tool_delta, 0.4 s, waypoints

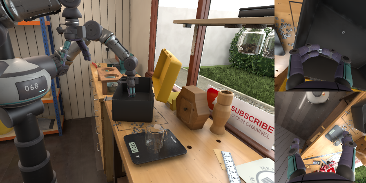R -183 104 511, 0 100 0, 46 0 89, 83, tips 0 -50 96, 8 49 97, -8 49 97. L -24 341 787, 0 100 0, -32 0 95, 3, tips 0 8 85, 8 -6 85, -8 -7 86. Camera 462, 1 37 93, 100 -3 0

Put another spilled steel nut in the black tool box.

R500500500 L500499500500500500506t500504498i500495499m500498498
